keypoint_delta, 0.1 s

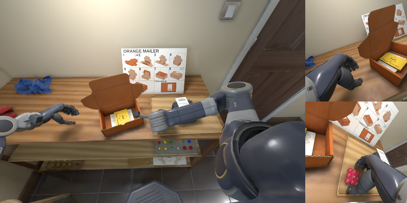R 40 578 343, 0 100 0, 29 0 96, 70, tips 15 5 124, 21 91 125, 4 89 125, -13 89 122, -27 89 109. L -386 495 326, 41 90 17, 3 17 -98, 33, tips 15 -23 124, 21 -70 125, 4 -70 126, -12 -71 122, -27 -73 109. Base. Head -21 49. Camera 1413, 0 75 66, 100 0 0

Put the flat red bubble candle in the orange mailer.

R500509500502501503499501495t500501500i500498500m500500500r500500500l500502499 L500500500500499505500501496t500500500i500500500m500500500r500500500l501501500 B500500500
